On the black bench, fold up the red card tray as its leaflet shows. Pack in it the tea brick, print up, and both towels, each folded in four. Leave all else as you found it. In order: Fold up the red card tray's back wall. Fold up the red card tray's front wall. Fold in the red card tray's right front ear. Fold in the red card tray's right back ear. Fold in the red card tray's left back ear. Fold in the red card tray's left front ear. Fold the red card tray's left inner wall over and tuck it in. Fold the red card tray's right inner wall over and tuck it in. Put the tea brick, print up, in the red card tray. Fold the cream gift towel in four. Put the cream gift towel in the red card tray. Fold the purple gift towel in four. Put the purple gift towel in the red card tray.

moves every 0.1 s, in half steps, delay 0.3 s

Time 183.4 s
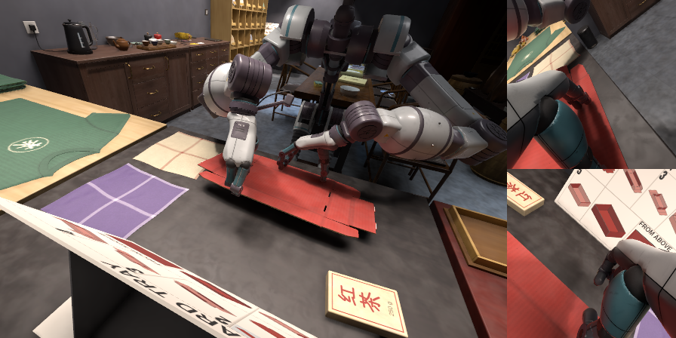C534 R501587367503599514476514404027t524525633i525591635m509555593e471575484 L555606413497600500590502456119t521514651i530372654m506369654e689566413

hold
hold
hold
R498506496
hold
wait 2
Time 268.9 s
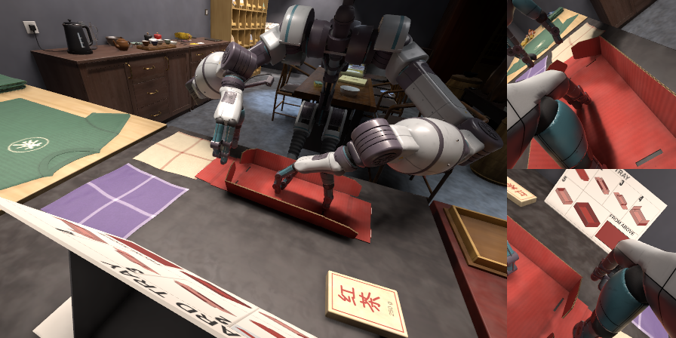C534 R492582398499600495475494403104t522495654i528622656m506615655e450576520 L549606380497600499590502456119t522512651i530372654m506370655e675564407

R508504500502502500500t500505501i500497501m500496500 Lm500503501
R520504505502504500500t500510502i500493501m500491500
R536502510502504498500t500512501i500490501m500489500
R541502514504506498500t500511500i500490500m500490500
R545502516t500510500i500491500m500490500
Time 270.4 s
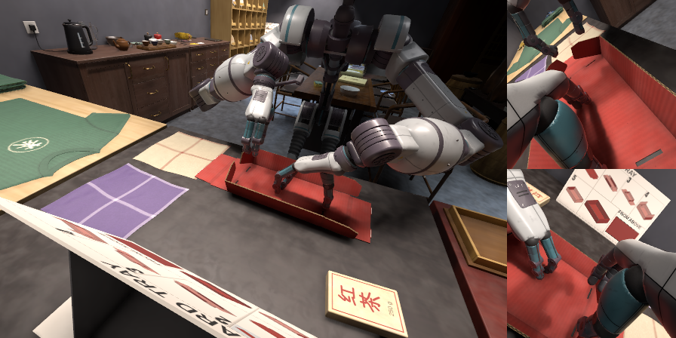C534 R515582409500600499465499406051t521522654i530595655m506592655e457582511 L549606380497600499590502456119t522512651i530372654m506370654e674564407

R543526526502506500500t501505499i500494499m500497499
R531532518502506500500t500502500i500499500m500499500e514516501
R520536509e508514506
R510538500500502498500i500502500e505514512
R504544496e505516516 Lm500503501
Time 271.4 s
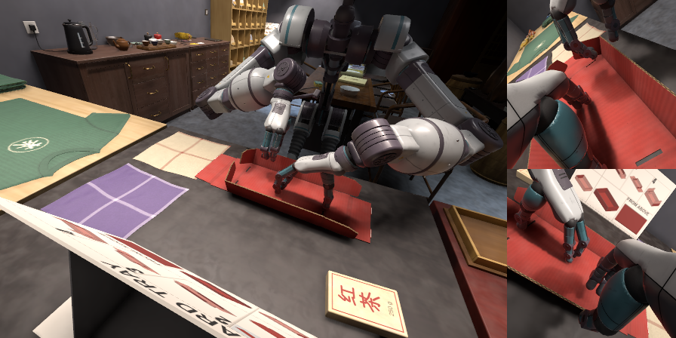C534 R528595417500600500458500409037t521529654i530587655m506587655e463590513 L549606380497600499590502456119t522512651i530372654m506370655e675564407

Lm501503501
R498504496
hold
hold
Rt500503500i500499500m500498500
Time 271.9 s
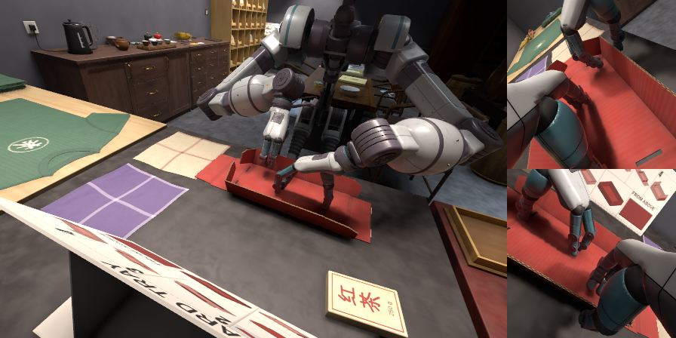C534 R528600417500600501458501409038t521529654i530587655m506587655e463592515 L549606380497600499590502456119t522512651i530372654m506370654e674564407

Rt500506500i500495500m500494500
R498502494t500506500
Rt500506500i500495500m500494500 Lm500503502
Rt500505500i500495500m500494500
R498504496t500505500i500495500m500494500
Rt500502500i500495500m500494500
Rt500500499i500495500m500494500
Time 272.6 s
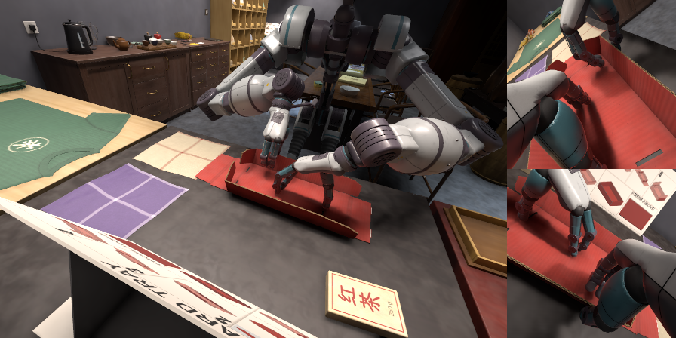C534 R528600417500600500458501409024t521536654i530581655m506580655e464592515 L549606380497600499590502456119t522512651i530372654m506369654e674564407

Ri500495500m500494500
Ri500495500m500494500
Ri500494500m500494499 Lm500503503
Ri500494500
Ri500494500
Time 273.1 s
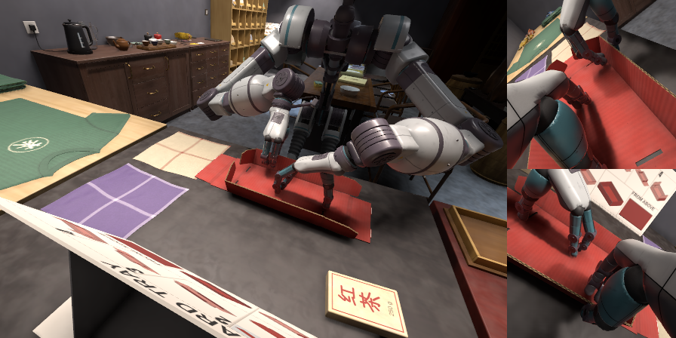C534 R528600417500600500458500409014t522538653i530573655m506570655e464592515 L549606380497600499590502456119t522512651i530372654m506369654e674564407

Rt500502500i500498499
Rt501510498i500495497m500497499
Rt502518495i499491495m500494497
Rt502523493i499488495m500493497 Lm501503501
Rt502519494m500493497
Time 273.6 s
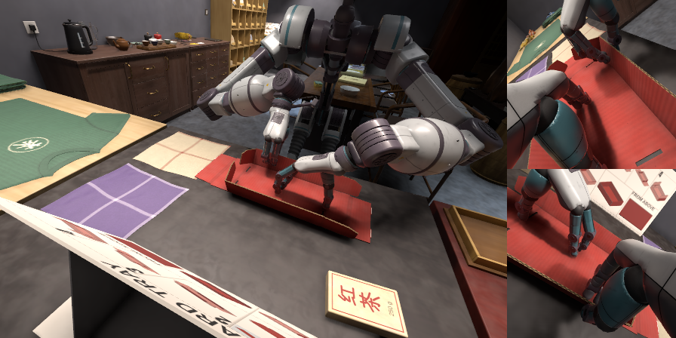C534 R528600417500600500458500409007t521539653i530566654m506565654e464592515 L549606380497600499590502456119t522512651i530372654m506370655e675564407

Ri500489496m501492497
Rt502518493i500488495m501491496
R496504496
Rm500492496 Lm500503501
R496504494
hold
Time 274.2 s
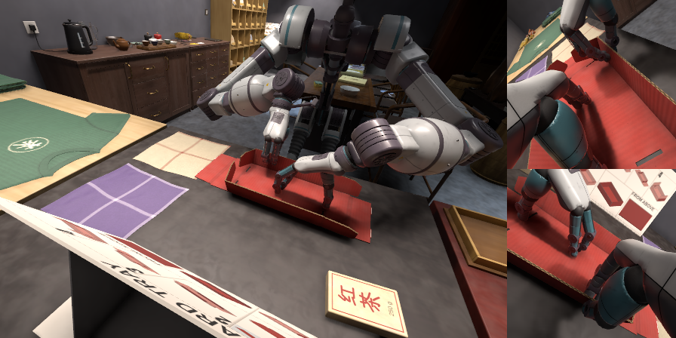C534 R528600417500600500458500409000t522544652i529563653m506563654e463591515 L549606380497600499590502456119t522512651i530372654m506370655e674564407

hold
hold
Lm500503502
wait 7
Lm501504503
hold
Lt501497501
hold
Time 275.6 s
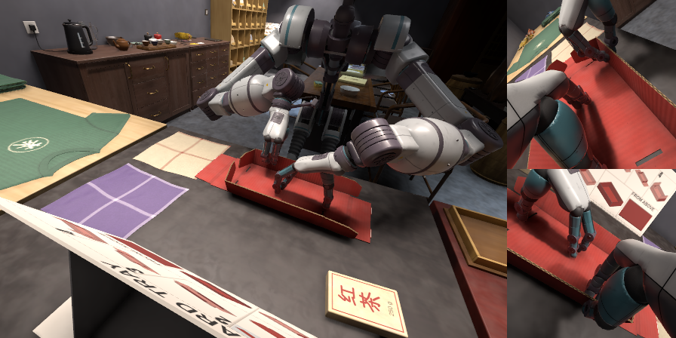C534 R528600417500600500458500409000t522544652i529562653m506563654e463591515 L549606380497600499590502456119t522512651i530372654m506369654e674564407

hold
hold
Lm500503501
hold
hold
Rt501518494m501492496
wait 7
Lm500503501
hold
hold
hold
hold
Lm501503502
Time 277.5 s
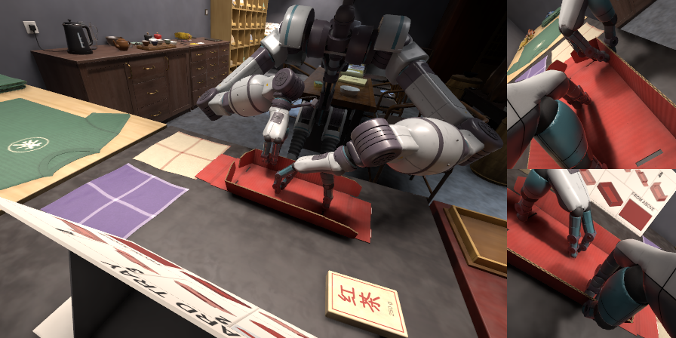C534 R528600417500600500458500409000t522544652i529562653m506563654e463591515 L549606380497600499590502456119t522512651i530372654m506370654e674564407

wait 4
Lm500503502
Lm500503502
Lm500503503
hold
hold
Lt501497500
Rt500518494m500491495
hold
hold
Lm500503501
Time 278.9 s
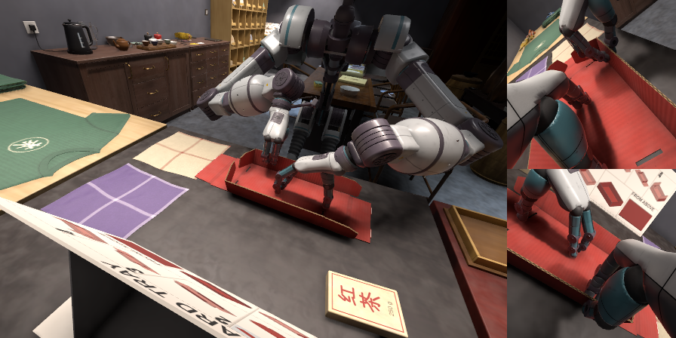C534 R528600417500600500458500409000t521544652i529562653m506563654e463591515 L549606380497600499590502456119t522512651i530372654m506369655e675564407

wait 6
R498508498
Lm500504501
R498510498
hold
R496510496
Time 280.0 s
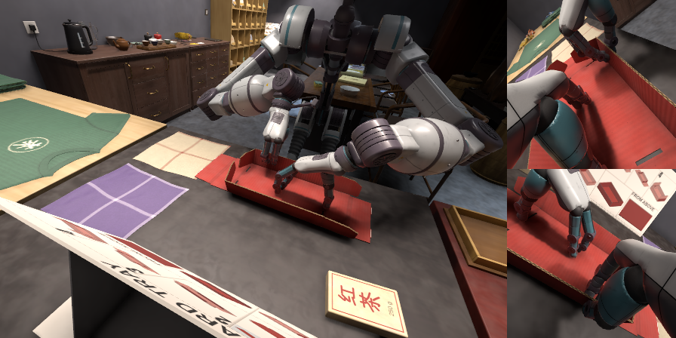C534 R528600417500600500458500409000t521544652i529562653m505563654e464592515 L549606380497600499590502455119t522512651i530372654m506369654e674564407

Lm501504502
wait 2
L502532500
L502526500
L500512500m501505503
L500498500t502497501
R498510498 L498480500t501498501m501505502
L500460500500498494500t499503501
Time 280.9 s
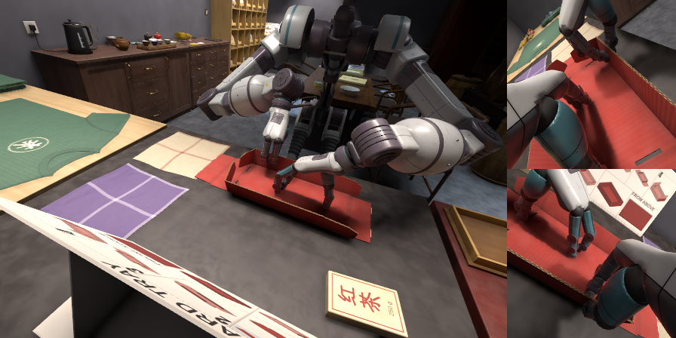C534 R528600416500600500458500409000t521544652i529562653m505562653e464592515 L549606380498600499590502456119t522511651i530372654m506369655e674564407

R498508500 L500438494500490496500t498504501m500499499
L503428488502482496500t498503500m499497498e505460486
L507434482502476498500t499501500m499496498
L511446479502474500500
Ri500491496 L515464479502472502500
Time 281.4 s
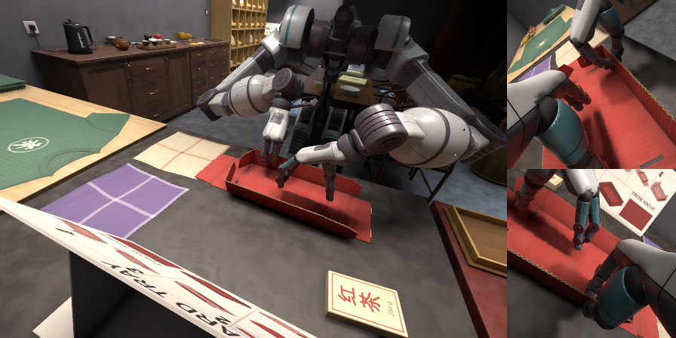C534 R528600416500600500458501409000t521544652i529562653m505562653e464591515 L550595379501600500592499461119t522514652i530372654m506372656e674559405

L519468477502468504500
L523476477500466506500
L525480475500466508500
L527486475500470508500
L527492475500474506500
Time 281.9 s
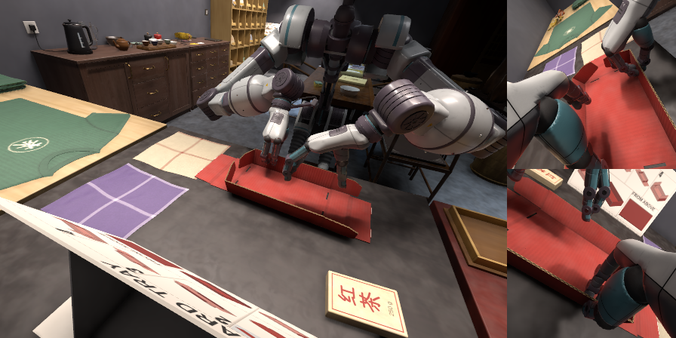C534 R528600416500600500458501409000t521544652i530562653m505562653e464591515 L554584374499600501599501486119t521514652i530372654m505370654e682554405

L523498481500478504500
L515500485500484502500
L508500490500492502500
hold
L498502500500500500500
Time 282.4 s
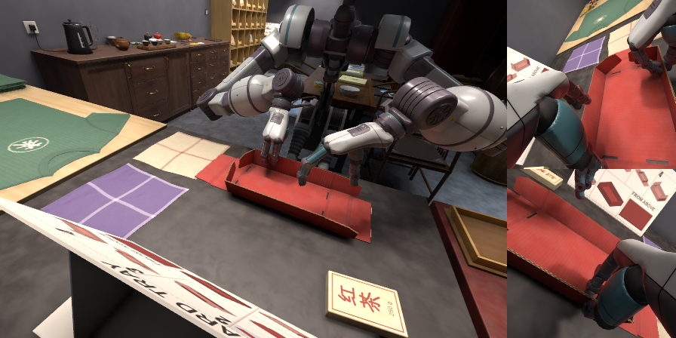C534 R528600416500600500458500409000t521544652i530562653m505562653e463591515 L560582368494600500599506508119t521514652i530372654m505370654e691554409

hold
L498502500
hold
hold
L498502498
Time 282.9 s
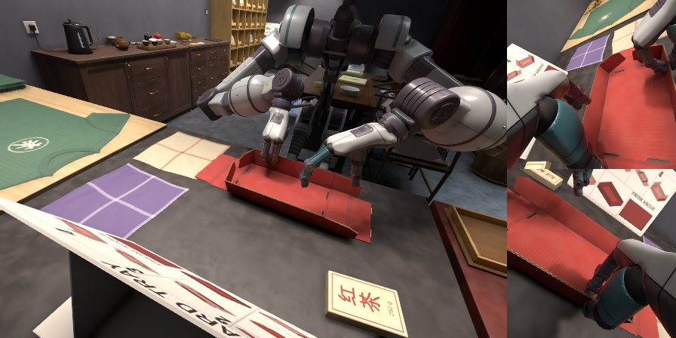C534 R528600416500600500458500409000t521544652i530562653m505562653e464591515 L560582368494600500599506509119t521514652i530372654m505370654e691554409

L498504498
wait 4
Lt522487503i501492497m500496500
Lt557456497i502479490m500480496
Lt572419476i505461476m500464489
Lt548396451i506461472m501453478
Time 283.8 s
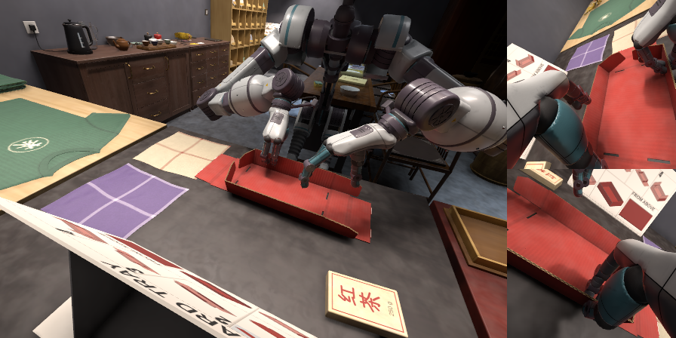C534 R528600416500600500458500409000t521544652i530562653m505562653e464591515 L560582368494600500599506509119t526511653i530370654m505369654e691554409

Lt499402445i505471475m501467480
hold
Lt479475486i501496496m500492492
Lt492497500i496509509m500504504
Lt493514510i489547529m499549525
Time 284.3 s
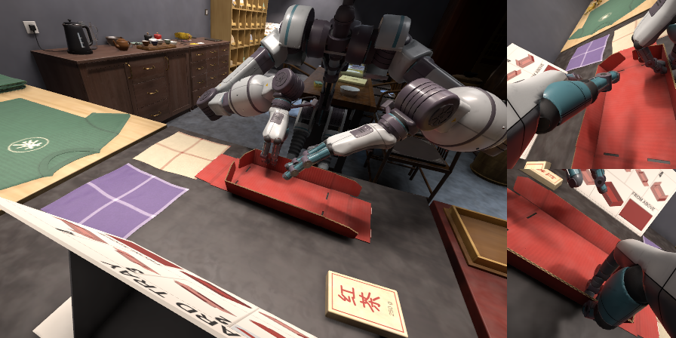C534 R528600416500600500458500409000t521544652i530562653m505562653e464591515 L560582368494600500599506509039t587382597i537327625m506317632e691554409

Lt485531515i488587533m500609510
Lt472547510i494595517m502616464
Lt460554495m503575442
Lt470536493i501527496
Lt481521493
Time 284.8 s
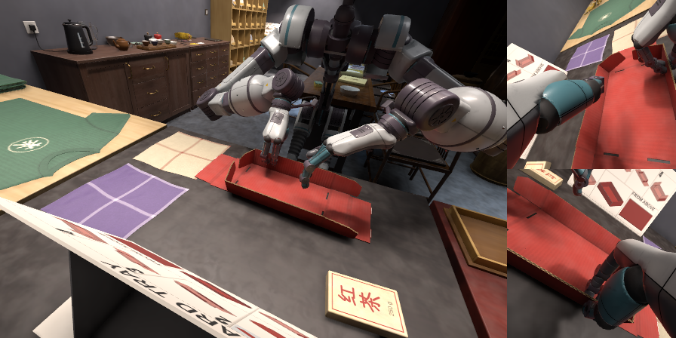C534 R528600416500600500458500409000t521544652i530562653m505562653e464591515 L560582368494600500599506509000t562405609i524407659m506422639e691554409

Lt492504495i501505499m500501493
L500500494t498502498i501505499m500500495
L505502472500496500500t498501498i501504499e502492498
L511502442500492502500t498501498
L518508413500488504500t499499497
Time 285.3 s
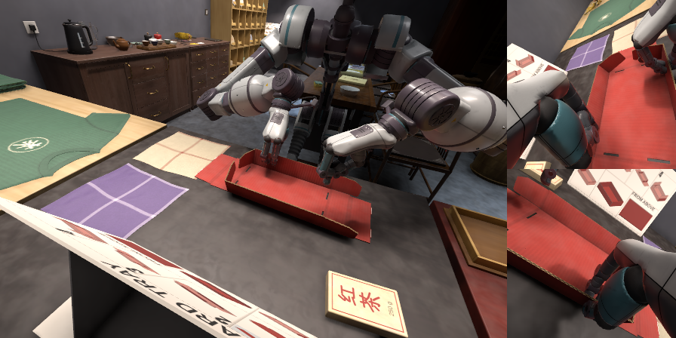C534 R528600416500600500458500409000t521544652i530562653m505562653e464591515 L560582368494600500599506509000t533445603i525437655m508446594e691554409

L521512401500486506500t499499498
L521520405498484506500t499499498
R498506500 L518522421498484504500
L513526447498486504500
L509530470498488504500
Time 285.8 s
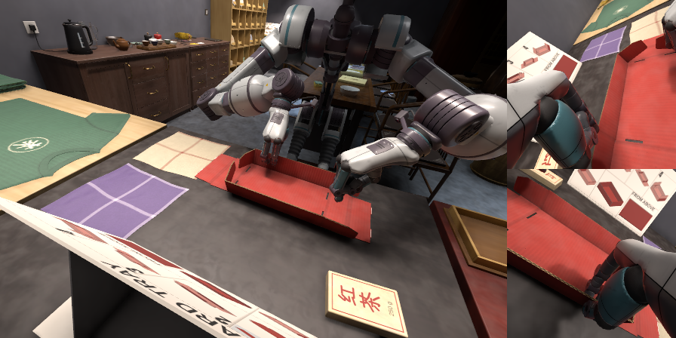C534 R528600416500600500458500409000t521544652i530562653m505562653e464591515 L564585346490599499597510520000t530446601i526439654m508446593e689554408

L504544490e512512509
L504554498
L502552500
L504542504
L511524513
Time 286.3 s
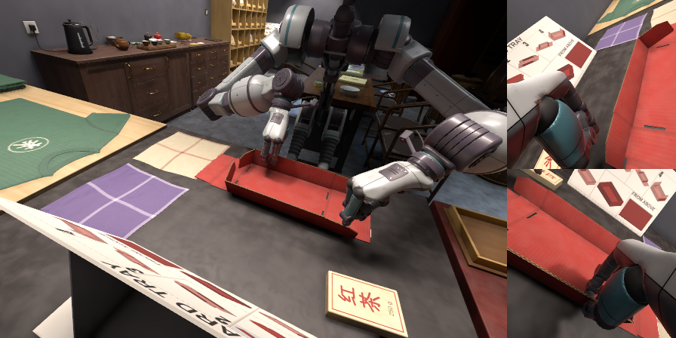C534 R528600416500600500458501409000t521544652i530562653m505562653e464591515 L566594341488599498596512526000t530446600i526439654m508446593e690557409

L521510523
L523500531
L518502539
R500508500 L512502541500500500500i500502499
L506500540
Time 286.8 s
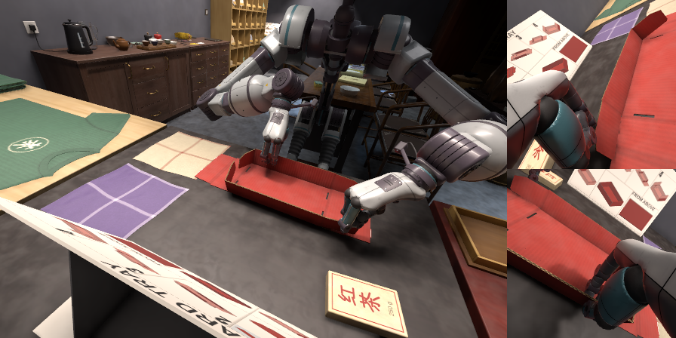C534 R528600416500600500458501409000t521544652i530562653m505562653e463591515 L570598345488599497596512526000t530446600i526439654m508446593e695559413

L502502538
L496502538i500502499
L488502537i500501500
L482500535e504496500
L476500533i500502500
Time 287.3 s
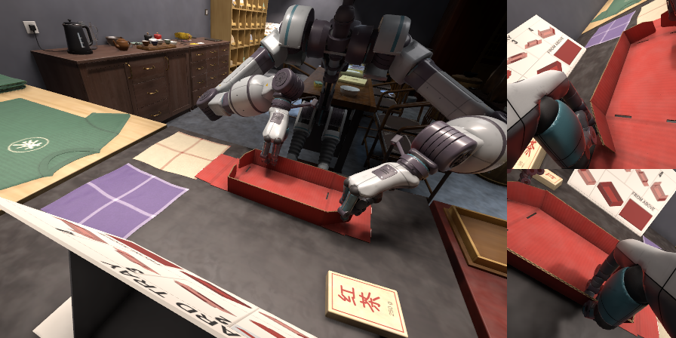C534 R528600416500600500458500409000t521544652i530562653m505562653e464591515 L571599355488599497596512527000t530446600i526441653m508446593e701559416

L473500529i500501500
L469502525
L465502518
L461502512
L460500508
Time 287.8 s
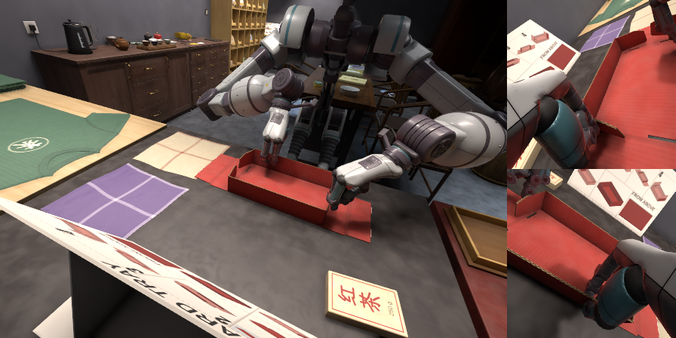C534 R528600416500600500458500409000t521544652i530562653m505562653e464591515 L566598363488599497596512527000t530446600i526441654m508446593e700560415

L462502504
L462502500
L464502494
L467500488i500499500
L475500487
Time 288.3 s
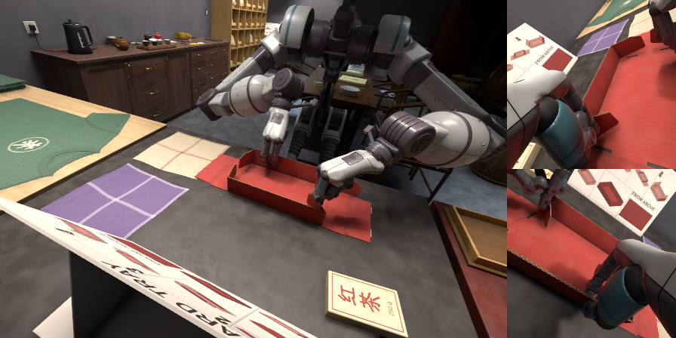C534 R528600416500600500458500409000t521544652i530562653m505562653e464591515 L556599365488599497596512527000t530446600i526441653m508446593e692562413

L483500489
L490500494i499498501
hold
Li499499500
L500502500
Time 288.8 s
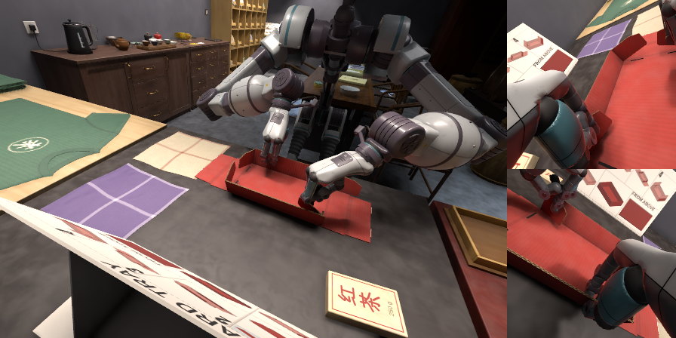C534 R528600416500600500458500409000t521544652i530562653m505562653e464591515 L550598363488599497596512527000t530446600i526441653m508446593e686563411

hold
Li499498501
Li499497501
Li499498501
Li500502499
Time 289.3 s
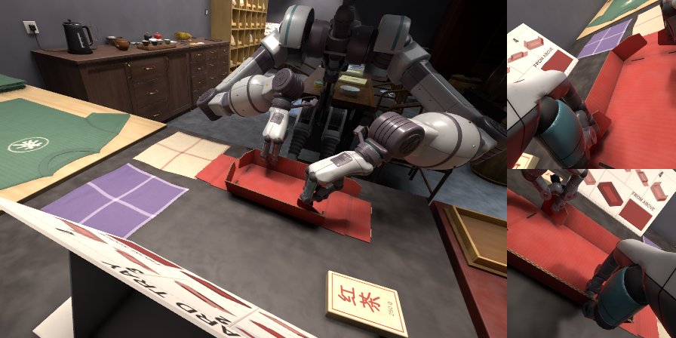C534 R528600416500600500458500409000t521544652i530562653m505562653e464591515 L550598363488599497596512527000t530445600i526440654m508446593e686563411

Li500502499
hold
Li499499500
L502502500
L510502504i499498501
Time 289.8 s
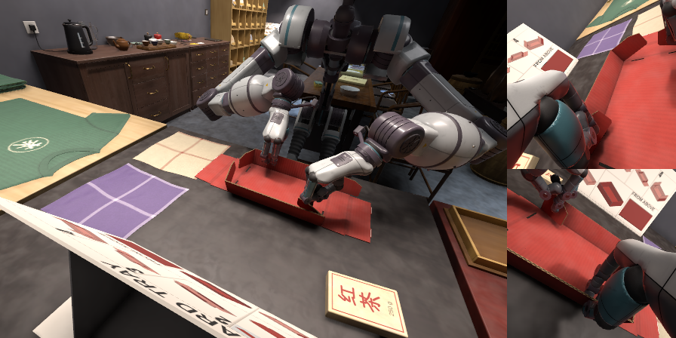C534 R528600416500600500458500409000t521544652i530562653m505562653e464591515 L550598363488599497596512527000t530446600i526441653m508446593e686563411

Rt500519493i499490496m502491495 L522502509
L535500512
L544500510
Rm500492496 L546500498i500501500e543484514
L547500486
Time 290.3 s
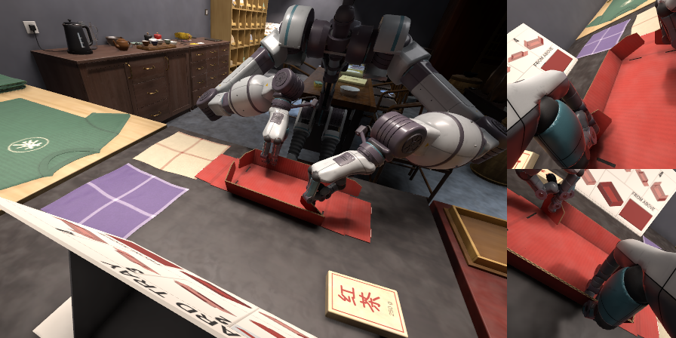C534 R528600416500600500458500409000t521544652i529562653m507562653e464591515 L556598365488599497596512527000t530446600i526439654m508446593e691563412

L547496478
L545496480
L545488490
L544480506
R498506500 L547470530
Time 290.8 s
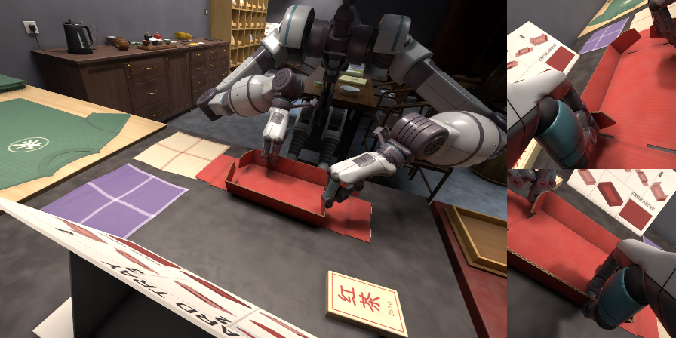C534 R528600416500600500458500409000t521544652i529562653m506562653e464591515 L567597362488599497596512527000t530446600i526440654m508446593e700559416

L550464548
L549468560
L545476564
L543486568e558468533
R500508500 L543490568
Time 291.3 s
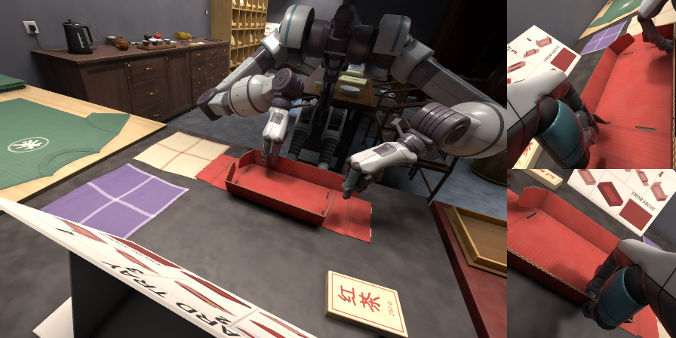C534 R528600416500600500458501409000t521544652i529562653m506562654e463591515 L578590370488599496596513527000t530446600i526440654m508446593e713554421

L541494570
L537498570
L529502563
L519508555
L512520543
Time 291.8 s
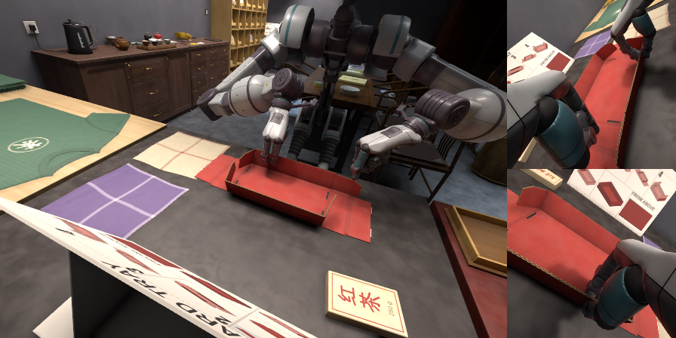C534 R528600416500600500458500409000t521544652i529562653m506562654e464591515 L588588387488599496596513527000t530446600i526440654m508446593e727547431

L509534530
L505540514
L502540504
L498534496
L498528496
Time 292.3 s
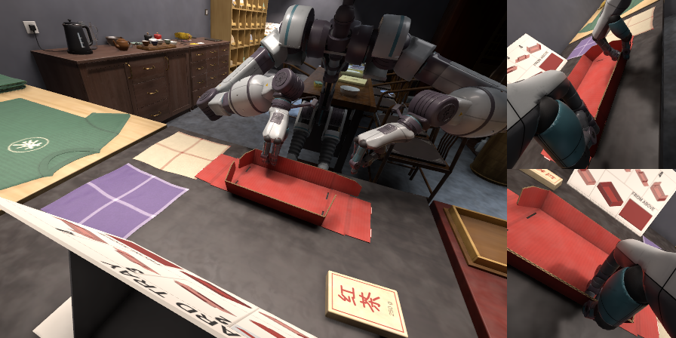C534 R528600416500600500458500409000t521544652i529562653m506562654e464591515 L592593397488599497596512527000t530446600i526440654m508446593e733546436

hold
L500506498
hold
hold
hold
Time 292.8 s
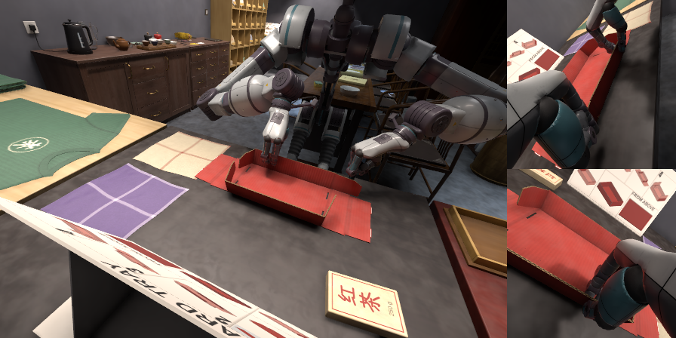C534 R528600416500600500458500409000t521544652i529562653m506562654e464591515 L592598397488599497596512527000t530446600i526440654m508446593e732548437

L496500490
L495500480
L493500470
Rt501519494 L492502466e485504485
L484502463e477506479
L480500463
L473500469
